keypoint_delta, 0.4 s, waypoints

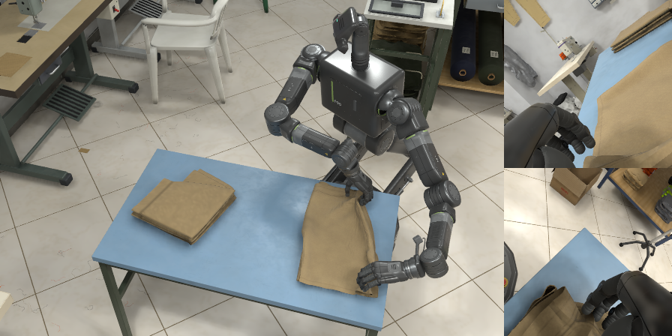R 368 1520 1416, -22 97 4, 96 22 -16, 38, tips 15 22 124, 20 76 125, 4 76 125, -13 72 121, -28 74 109. L 364 1520 1035, -42 91 2, 91 42 -3, 27, tips 15 -32 123, 21 -73 125, 4 -75 125, -13 -71 122, -27 -72 110. Base. Camera 1565, -1 70 72, 100 1 0

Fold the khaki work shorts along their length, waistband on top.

R490476501520508500512498497t500505500i501498500m500498500r500498500l500499500 L494473501531507498514511498t500509501i500502500m500503500r500499500l500499500 B500500500
